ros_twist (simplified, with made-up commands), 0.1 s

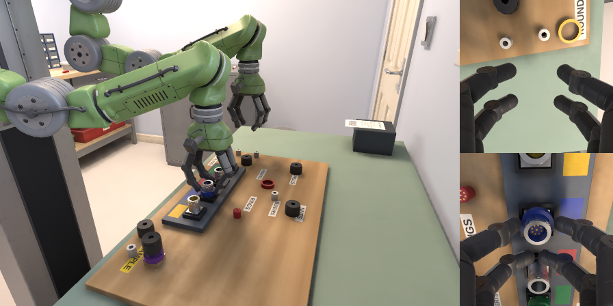R 486 8 52, -1 0 -100, -100 0 1, 31, tips 18 -22 147, 18 25 147, -18 9 142, -18 -10 142. L 481 297 103, 0 0 -100, -98 19 0, 40, tips 18 28 147, 18 -28 147, -18 -28 146, -18 28 147. Base. Camera 729 -501 374, -33 85 -40, 94 35 -2

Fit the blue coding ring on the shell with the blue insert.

right_twist: {linear: {x: 0.003, y: 0.001, z: 0.006}, angular: {x: 0.00, y: 0.00, z: 0.00}}
right_gripper: {position: 0.039}
right_thumb: {thumb_x: 0.000, thumb_y: -0.050, thumb_z: 0.001}
right_index: {index_x: 0.000, index_y: 0.041, index_z: 0.001}
right_middle: {middle_x: 0.000, middle_y: 0.074, middle_z: 0.020}
right_ring: {ring_x: 0.000, ring_y: -0.074, ring_z: 0.020}
left_twist: {linear: {x: 0.128, y: -0.182, z: -0.039}, angular: {x: 0.00, y: 0.00, z: 0.00}}
left_gripper: {position: 0.040}
left_thumb: {thumb_x: 0.000, thumb_y: 0.000, thumb_z: 0.000}
left_index: {index_x: 0.000, index_y: 0.000, index_z: 0.000}
left_middle: {middle_x: 0.000, middle_y: 0.000, middle_z: 0.000}
left_ring: {ring_x: 0.000, ring_y: 0.000, ring_z: 0.000}
cmd_vel: {linear: {x: 0.000, y: 0.000}, angular: {z: 0.00}}
